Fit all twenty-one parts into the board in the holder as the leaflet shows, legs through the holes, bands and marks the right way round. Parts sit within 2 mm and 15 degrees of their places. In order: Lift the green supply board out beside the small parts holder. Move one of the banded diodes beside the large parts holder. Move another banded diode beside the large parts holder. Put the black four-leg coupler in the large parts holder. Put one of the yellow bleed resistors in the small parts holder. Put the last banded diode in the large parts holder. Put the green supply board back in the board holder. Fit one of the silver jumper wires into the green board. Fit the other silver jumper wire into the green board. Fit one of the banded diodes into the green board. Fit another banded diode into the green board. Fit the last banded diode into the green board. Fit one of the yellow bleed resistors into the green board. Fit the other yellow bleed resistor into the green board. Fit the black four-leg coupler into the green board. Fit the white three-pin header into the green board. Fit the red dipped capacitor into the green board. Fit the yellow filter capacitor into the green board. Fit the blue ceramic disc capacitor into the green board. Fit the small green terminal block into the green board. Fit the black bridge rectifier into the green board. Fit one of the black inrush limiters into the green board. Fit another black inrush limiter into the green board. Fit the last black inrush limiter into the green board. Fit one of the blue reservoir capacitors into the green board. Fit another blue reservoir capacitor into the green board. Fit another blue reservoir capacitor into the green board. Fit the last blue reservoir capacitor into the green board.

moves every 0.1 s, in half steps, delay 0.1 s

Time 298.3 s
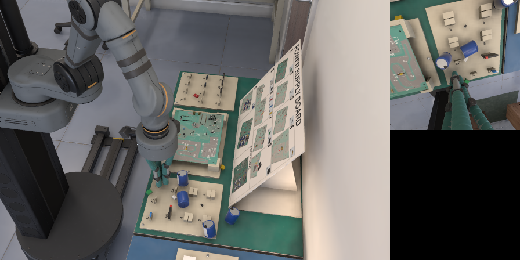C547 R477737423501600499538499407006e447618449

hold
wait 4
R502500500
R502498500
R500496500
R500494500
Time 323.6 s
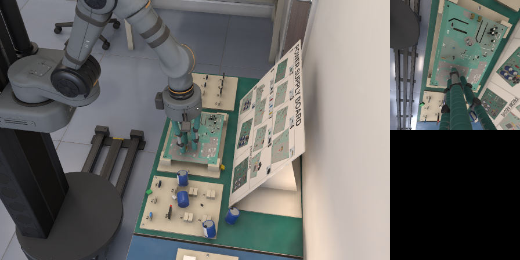C547 R495733452506600497565498576026e450616462

R500500500504502501500
hold
hold
hold
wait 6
R500502500
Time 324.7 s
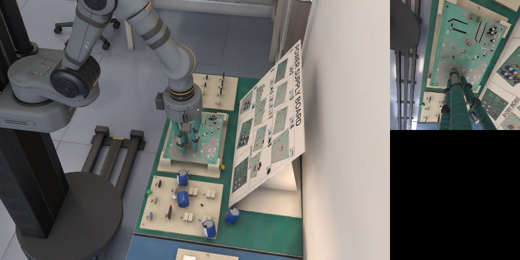C547 R495733452505600499566497575026e450617461

hold
R500502500
R500502500
R500504500
hold
R500500500
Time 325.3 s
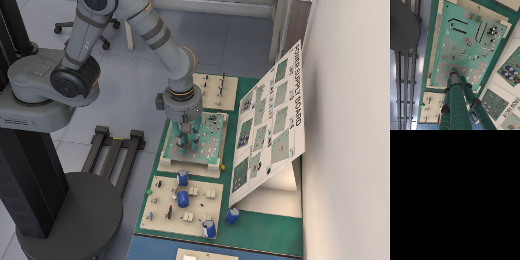C547 R495733452505600499566497575026e450617461

hold
hold
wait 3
R500498500
hold
R500498500
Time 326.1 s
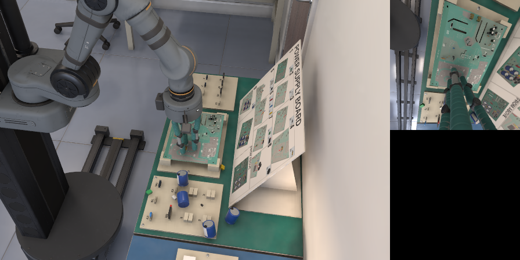C547 R495733452505600499566497575026e450617461

hold
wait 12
R500502500
R500504498
hold
R500500500
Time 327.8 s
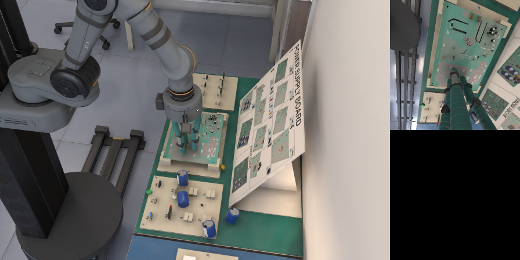C547 R495733452505600499566497575026e450617461

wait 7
R500498500
hold
hold
hold
R500500500498500498500
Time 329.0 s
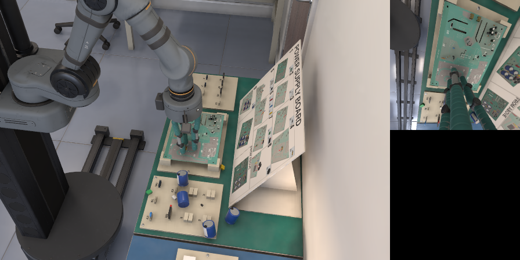C547 R495733452505600499566497575026e450617461

R500498500497500496500
hold
hold
hold
hold
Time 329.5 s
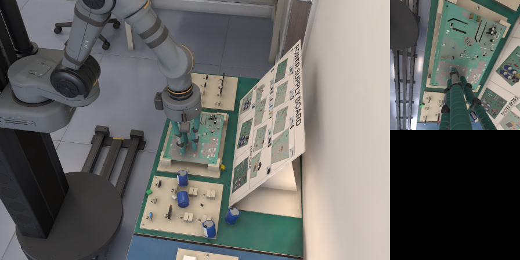C547 R495733452507600498566497575026e449616462

R500500500498500500500
hold
hold
hold
R500502500
R500504500
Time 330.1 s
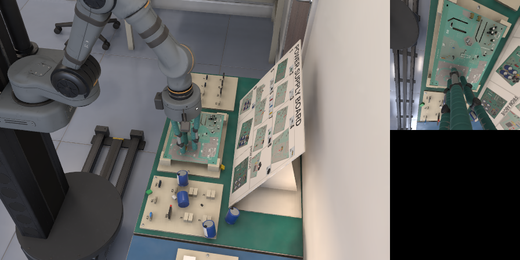C547 R495733451507600497566498575026e449616462

R500504500498500500500
hold
R500500500500500500500
hold
hold
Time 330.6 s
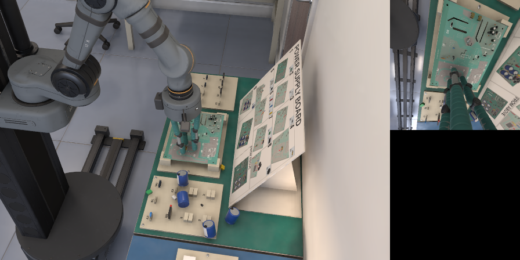C547 R495733452507600496566498575026e450616462

hold
hold
hold
R500498500
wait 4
R498500502
hold
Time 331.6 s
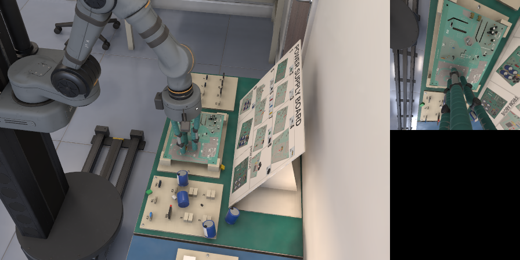C547 R495733452507600496566498575026e449616462

hold
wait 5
R500498500
R500494500
R500492500
R500492500
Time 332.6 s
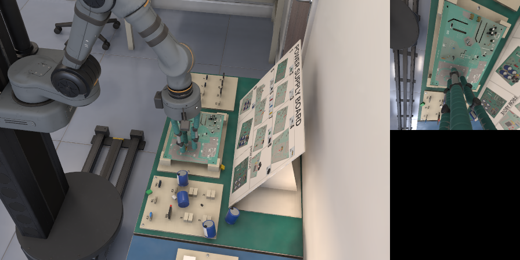C547 R494732452507600496566498575026e449616463

hold
hold
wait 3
R500498500
hold
R500496500
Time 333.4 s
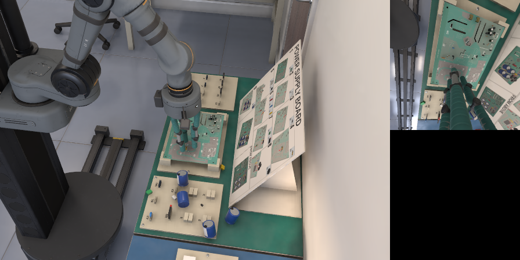C547 R494731452507600496566498575026e448616463

R500494500
R500492500
R500492500
R500488500500502500500
R500484498500504502500
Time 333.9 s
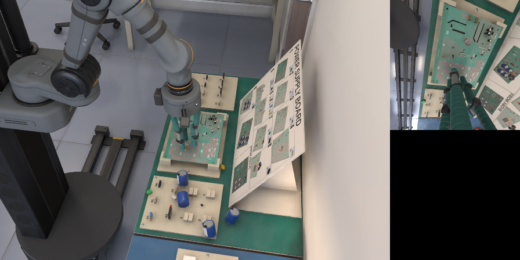C547 R494729452507600496566498575026e447615463

R499486496500510502500
R497492494498518500500
R493494491498524500500
R490494487498528502500
R487496480498532502500
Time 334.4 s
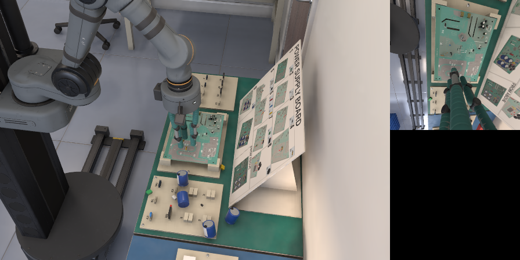C547 R493726450505600495577499564026e445614464

R487496476498534500500
R485498476496536501500
R485498476496536501500
R484500474496534501500
R482500472496534501500
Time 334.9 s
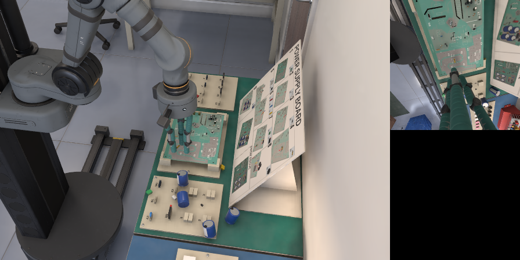C547 R490725443502600491594501535026e444614463

R482500472496536499500
R482500472496536499500
R482500474496534499500
R482500472496534499500
R482498472496536499500
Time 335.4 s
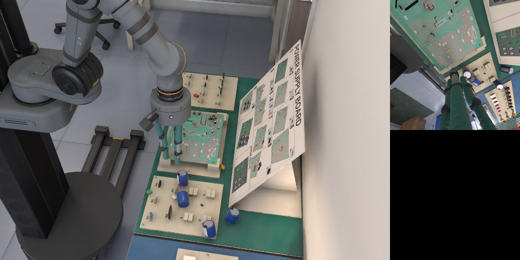C547 R485726436500599487600500502026e443614462

R482500472496536499500
R484500472494534499500
R484500472494534499500
R484500474496534499500
R485502476495534497500
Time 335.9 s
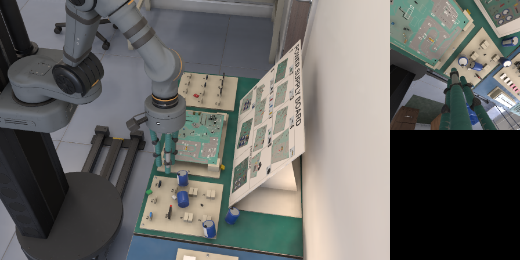C547 R480725428497599483595498468026e443614461

R485506478494532497500
R487510482494530499500
R490514485496526499500
R492518487495522497500
R492520489495520497500
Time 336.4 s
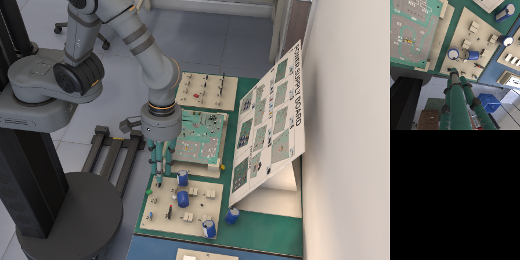C547 R477728422494598480582494443026e444615459

R495522493496518499500
R499524496498514498500
R500524498498508498500
R498520500498504498500
R498514502
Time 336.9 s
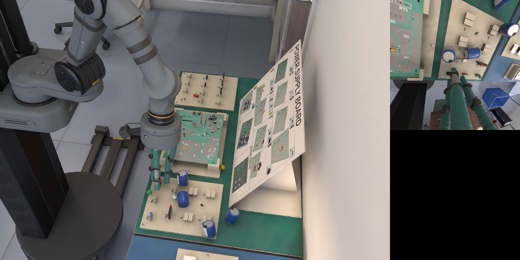C547 R476735421493597478574490433026e448617457

R500508500500500500500
hold
hold
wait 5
R498500502
hold
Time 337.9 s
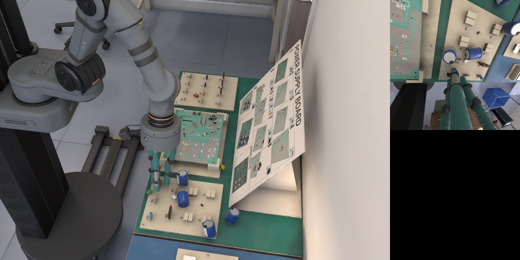C547 R476736421493597478573490433026e450618456

R500504502
hold
hold
R500500500
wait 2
R500500500500500500507
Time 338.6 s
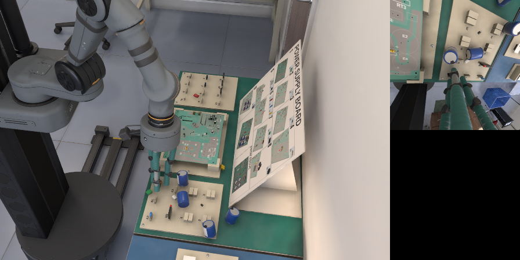C547 R476737421493597478573490433026e450618456

hold
hold
hold
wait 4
R500498500
R500496500
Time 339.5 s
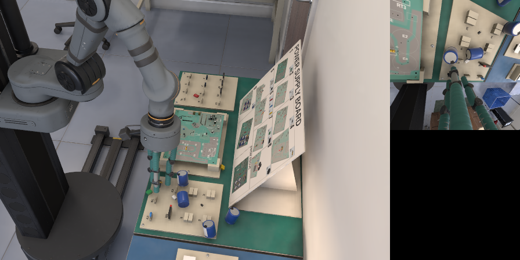C547 R476737421493597478573490433033e450618456

R500492500
R500490500
R500484500
R500478500
R500468500
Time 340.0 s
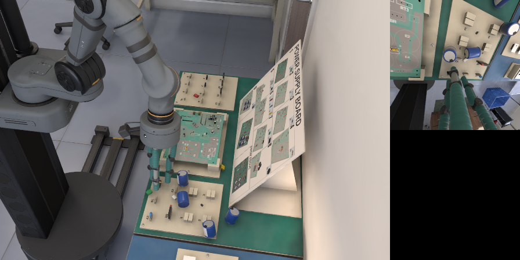C547 R476733421493597478573490433033e448617457

R500462500498498500500
R500476498496496501500
R502498498494494501500
R502520500496494501500
R500534502
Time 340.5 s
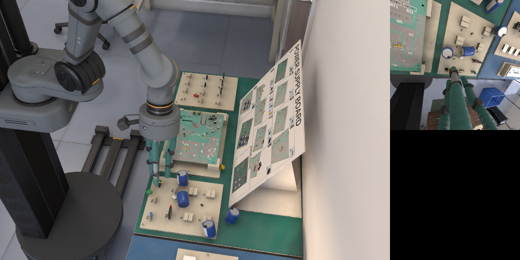C547 R476728421494597475576488436033e444615461

R500534500
R500526500
R500518500
R500512500
R500506500
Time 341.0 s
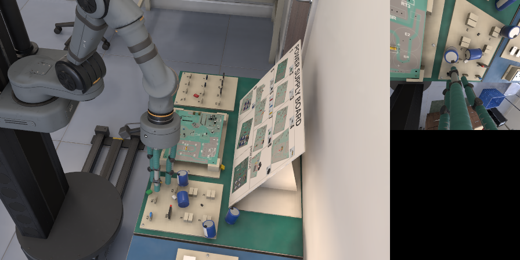C547 R476736421494597475576488436033e449617458

hold
hold
R500500500
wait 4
R498500500
R498502502
hold
R500502500
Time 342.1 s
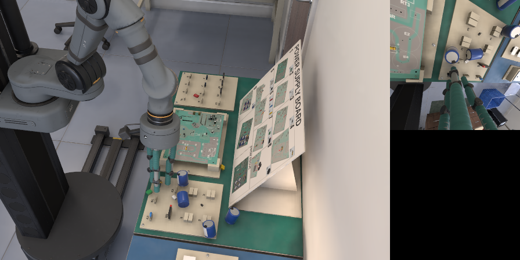C547 R476736421494597475576488436033e450617458

hold
hold
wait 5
R500500500498500500491
hold
hold
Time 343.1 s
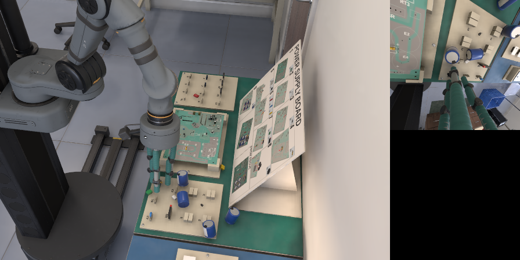C547 R476737421494596474576488436032e450617458

hold
hold
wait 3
R500498500
hold
R500496500
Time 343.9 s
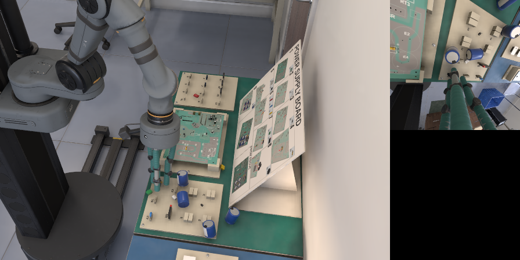C547 R476736421494596474576488436026e450617458

R500494500
R500492500
R500492500
R500486500502498500500
R500480502502494502500
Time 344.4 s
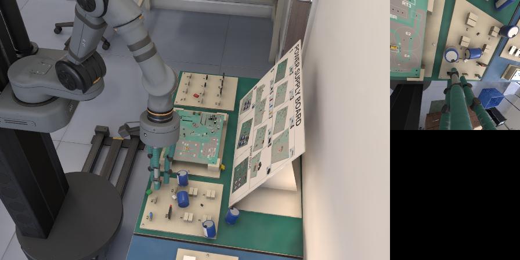C547 R476734422494596474576488437026e449617459

R503478504503488504500
R505476505505482503500
R508476511507478505500
R510478515507474505500
R513484518507470505500
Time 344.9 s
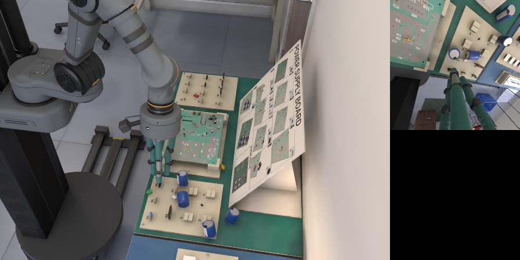C547 R477728423495597477586493449026e444615460

R515490522507466507500
R515494522507466507500
R517498524507466505500
R518500526509466505500
R518500526509466505500
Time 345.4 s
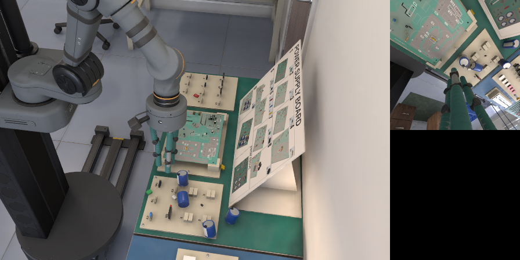C547 R481726430495598482598501479026e443614461

R518500526509466505500
R518500526507466505500
R518500526506466503500
R520502528508464503500
R518502528508464503500
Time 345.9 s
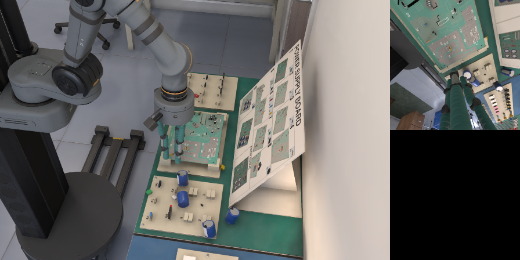C547 R486726437496599487599506512026e445615462

R518500528506466503500
R518500526506466501500
R518500526508466501500
R517500524508466501500
R517502522508466501500
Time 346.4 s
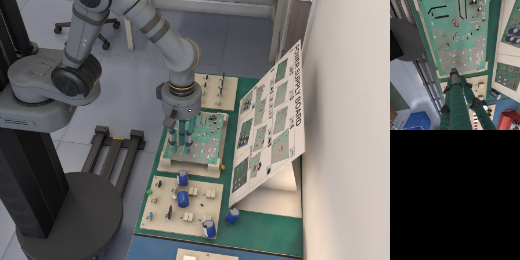C547 R491726445497600493589506545026e448615462

R513504522506468501500
R513506518506470499500
R510508517506474499500
R508508513504478499500
R507508509504480499500
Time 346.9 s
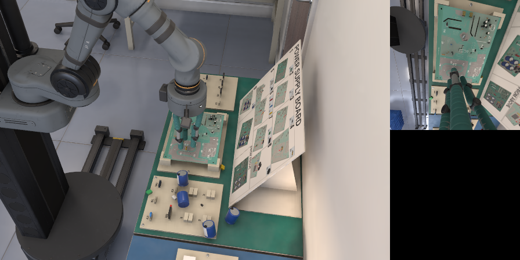C547 R494727450497600498573504569026e450617462

R505510505504482499500
R503514504502486500500
R500516502502490500500
R500514502
R500512500
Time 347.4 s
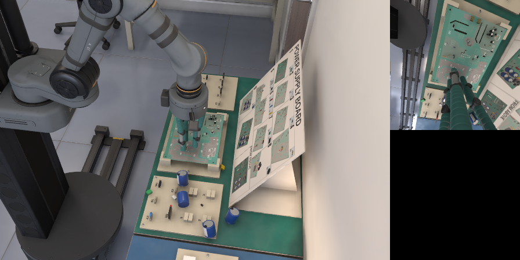C547 R495731452497600500563502578026e453618461

R500508500
R500504500
hold
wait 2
R500502500
R500504500500502502500
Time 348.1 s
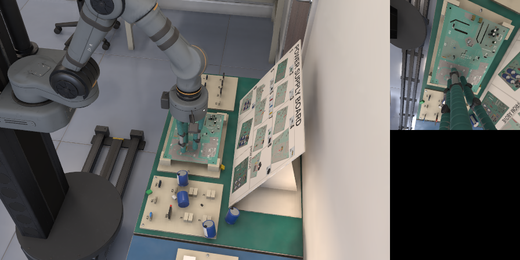C547 R495732452498600500563501578026e454619460

R500504500
hold
R500502500
hold
hold
hold
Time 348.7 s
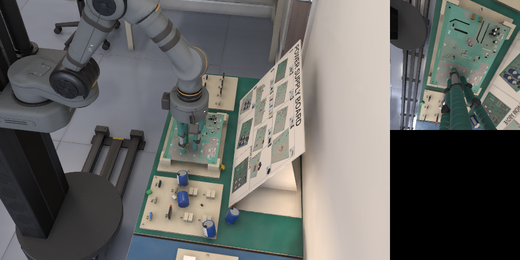C547 R495733452497600500563502577026e455619460

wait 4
R500502500502500500500
R500502500502500502500
R500502498
R500502500
R500502500
